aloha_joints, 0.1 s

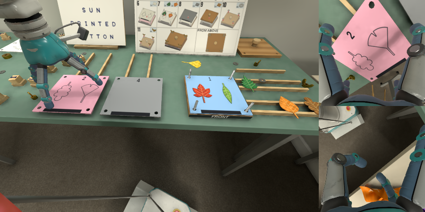R joints 68 90 -86 138 -101 67 -43, 293 -342 928, 0 0 -100, 32 -95 0, 31, tips 0 -22 111, 97 0 108, 0 22 111, -95 0 110. L joints 61 87 -96 130 -113 56 -5, 290 376 847, 0 1 -100, 38 -93 0, 126, tips 0 86 115, 85 0 115, 0 -86 115, -85 0 115. Torso joints 488. Base. Head 25 50. Camera 146 33 1077, 58 27 -77, 42 -91 0
[1.062, 1.511, -1.679, 2.267, -1.979, 0.983, -0.082, 1.00, 0.000, 0.086, 0.115, 0.085, 0.000, 0.115, 0.000, -0.086, 0.115, -0.085, 0.000, 0.115, 1.180, 1.566, -1.509, 2.414, -1.769, 1.174, -0.759, 0.24, 0.000, -0.022, 0.111, 0.097, 0.000, 0.108, 0.000, 0.022, 0.111, -0.095, 0.000, 0.110, 0.488, 0.000, 0.000, 0.000, 0.438, 0.873]

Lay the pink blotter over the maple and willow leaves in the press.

[1.046, 1.492, -1.682, 2.247, -1.996, 0.972, -0.078, 1.00, 0.000, 0.086, 0.114, 0.086, 0.000, 0.115, 0.000, -0.085, 0.115, -0.086, 0.000, 0.115, 1.180, 1.566, -1.509, 2.413, -1.769, 1.175, -0.758, 0.24, 0.000, -0.022, 0.111, 0.096, 0.000, 0.108, 0.000, 0.022, 0.111, -0.096, 0.000, 0.109, 0.488, 0.000, 0.000, 0.000, 0.435, 0.873]
